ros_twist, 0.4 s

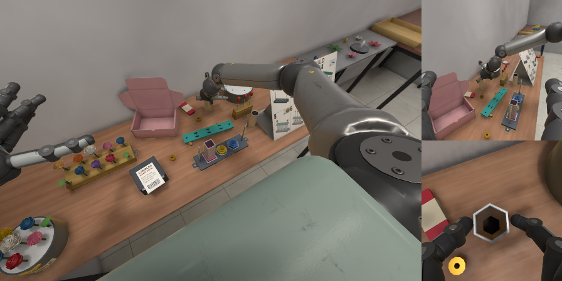R 745 -375 879, 56 -21 -80, -29 -96 5, 44, tips 0 -32 145, 23 103 129, 0 30 147, -23 103 129. L 432 106 1291, 42 -91 -8, -91 -41 -9, 126, tips 0 76 145, 23 -101 130, 0 -74 147, -23 -101 130. Base. Head -30 56. Camera 116 -35 1533, 48 -28 -83, -50 -87 0

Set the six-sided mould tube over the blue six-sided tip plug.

right_twist: {linear: {x: 0.000, y: 0.000, z: 0.000}, angular: {x: 0.00, y: 0.00, z: 0.00}}
right_gripper: {position: 0.021}
right_thumb: {thumb_x: 0.000, thumb_y: 0.013, thumb_z: 0.000}
right_index: {index_x: 0.000, index_y: 0.000, index_z: 0.000}
right_middle: {middle_x: 0.000, middle_y: -0.015, middle_z: -0.001}
right_ring: {ring_x: 0.000, ring_y: 0.000, ring_z: 0.000}
left_twist: {linear: {x: 0.000, y: 0.000, z: 0.000}, angular: {x: 0.00, y: 0.00, z: 0.00}}
left_gripper: {position: 0.126}
left_thumb: {thumb_x: 0.000, thumb_y: 0.000, thumb_z: 0.000}
left_index: {index_x: 0.000, index_y: 0.000, index_z: 0.000}
left_middle: {middle_x: 0.000, middle_y: 0.000, middle_z: 0.000}
left_ring: {ring_x: 0.000, ring_y: 0.000, ring_z: 0.000}
cmd_vel: {linear: {x: 0.000, y: 0.000}, angular: {z: 0.000}}
head: {pan: 0.00, tilt: 0.00}
